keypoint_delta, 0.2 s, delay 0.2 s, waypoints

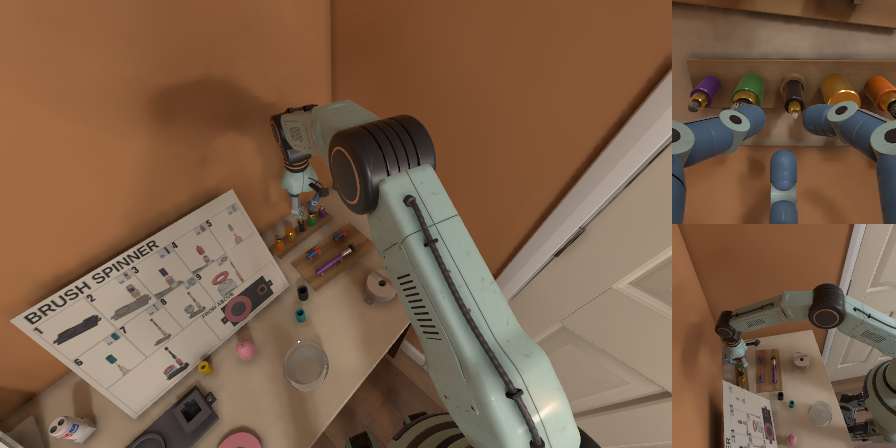R -93 611 573, 1 100 0, -96 1 -29, 27, tips 0 -22 147, 19 11 146, -19 11 146. Base. Camera 728, 0 77 64, 100 0 0

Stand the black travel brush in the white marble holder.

R499504500502500501494500499t500500500i500500500m500500500 B500500500
